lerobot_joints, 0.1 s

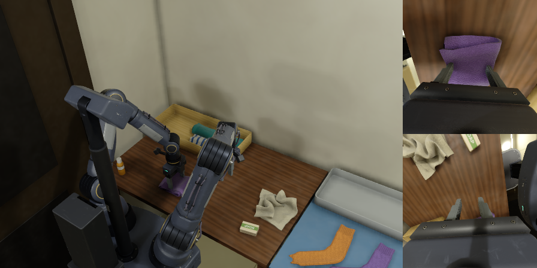R joints -13 19 2 102 -21 69 -50, 415 -166 181, -5 0 -100, -96 27 5, 39. L joints -10 38 11 114 -40 42 -37, 397 90 30, 0 0 -100, 100 0 0, 78. Torso joints 493. Base. Camera -607 -828 1376, 62 47 -63, 57 -82 -5
{"right_j1.pos": -12.9, "right_j2.pos": 18.9, "right_j3.pos": 2.1, "right_j4.pos": 102.2, "right_j5.pos": -20.7, "right_j6.pos": 68.5, "right_j7.pos": -49.6, "right_grip.pos": 36, "left_j1.pos": -10.1, "left_j2.pos": 38.5, "left_j3.pos": 11.1, "left_j4.pos": 114.2, "left_j5.pos": -40.4, "left_j6.pos": 42.3, "left_j7.pos": -36.8, "left_grip.pos": 71, "t1.pos": 492.6, "forward.pos": 0.0, "left.pos": 0.0, "turn_left.pos": 0.0}

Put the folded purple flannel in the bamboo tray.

{"right_j1.pos": -12.9, "right_j2.pos": 18.9, "right_j3.pos": 2.1, "right_j4.pos": 102.2, "right_j5.pos": -20.7, "right_j6.pos": 68.5, "right_j7.pos": -49.6, "right_grip.pos": 36, "left_j1.pos": -10.1, "left_j2.pos": 38.7, "left_j3.pos": 11.0, "left_j4.pos": 114.3, "left_j5.pos": -40.6, "left_j6.pos": 42.0, "left_j7.pos": -36.6, "left_grip.pos": 71, "t1.pos": 492.6, "forward.pos": 0.0, "left.pos": 0.0, "turn_left.pos": 0.0}
